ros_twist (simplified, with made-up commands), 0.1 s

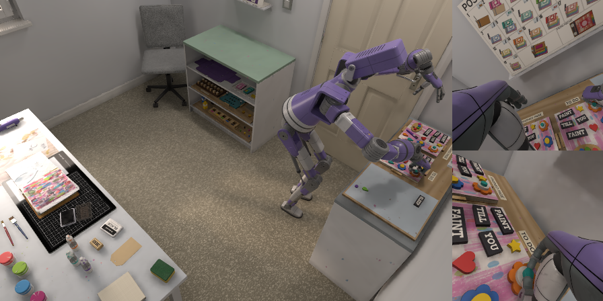R 599 -39 48, 0 0 -100, 90 43 0, 5, tips 17 33 106, 18 61 108, 7 44 64, -10 42 57. L 477 162 399, 0 0 -100, -100 0 0, 96, tips 15 12 123, 21 -106 124, 4 -106 125, -13 -107 122. Base. Camera 321 -1618 1440, -37 59 -72, 84 54 1

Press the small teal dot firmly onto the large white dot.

right_twist: {linear: {x: 0.000, y: -0.003, z: -0.014}, angular: {x: 0.00, y: 0.00, z: 0.00}}
right_gripper: {position: 0.003}
right_thumb: {thumb_x: 0.000, thumb_y: -0.010, thumb_z: 0.012}
right_index: {index_x: -0.003, index_y: 0.015, index_z: 0.008}
right_middle: {middle_x: 0.000, middle_y: 0.000, middle_z: 0.000}
right_ring: {ring_x: 0.000, ring_y: 0.000, ring_z: 0.000}
left_twist: {linear: {x: 0.000, y: 0.000, z: 0.000}, angular: {x: 0.00, y: 0.00, z: 0.00}}
left_gripper: {position: 0.096}
left_thumb: {thumb_x: 0.000, thumb_y: 0.000, thumb_z: 0.000}
left_index: {index_x: 0.000, index_y: 0.000, index_z: 0.000}
left_middle: {middle_x: 0.000, middle_y: 0.000, middle_z: 0.000}
left_ring: {ring_x: 0.000, ring_y: 0.000, ring_z: 0.000}
cmd_vel: {linear: {x: 0.000, y: 0.000}, angular: {z: 0.00}}
